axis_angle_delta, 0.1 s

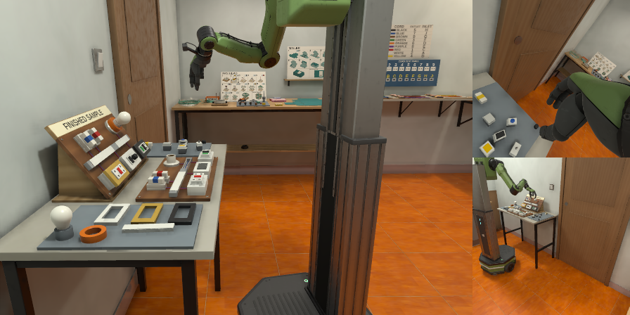R 356 -427 1086, 7 -10 -99, 12 -99 11, 42, tips 15 19 124, 23 75 125, 7 76 125, -10 40 66. Base. Camera 461 1022 1200, -18 -94 -28, -98 19 -1

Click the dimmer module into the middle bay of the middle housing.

position: 0.0 0.0 -0.4; rotation: -0.98 0.03 -0.19 0.1; gripper: 4.2; thumb: 0.0 0.0 0.0; index: 0.0 0.0 0.0; middle: 0.0 0.0 0.0; ring: 0.0 0.0 0.0
base: 0.0 0.0 0.0
